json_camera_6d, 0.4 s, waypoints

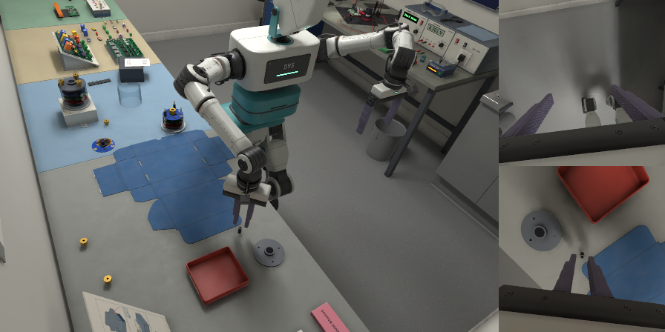R -24 172 1121, -12 73 68, -96 -27 12, 25. L 445 -145 1282, -12 73 68, -85 28 -44, 128. Base. Camera 948, 11 -73 -68
{"right": {"position": [-0.024, 0.172, 1.121], "rotation": [-0.265, 0.632, -0.728, -0.957, -0.267, 0.117], "gripper": 0.025}, "left": {"position": [0.445, -0.145, 1.282], "rotation": [0.506, 0.630, -0.589, -0.855, 0.275, -0.440], "gripper": 0.128}, "base": [0.000, 0.000, 0.000]}

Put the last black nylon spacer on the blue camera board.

{"right": {"position": [-0.028, 0.201, 1.149], "rotation": [-0.425, 0.579, -0.696, -0.898, -0.366, 0.245], "gripper": 0.025}, "left": {"position": [0.445, -0.145, 1.282], "rotation": [0.506, 0.630, -0.589, -0.855, 0.275, -0.440], "gripper": 0.128}, "base": [0.000, 0.000, 0.000]}
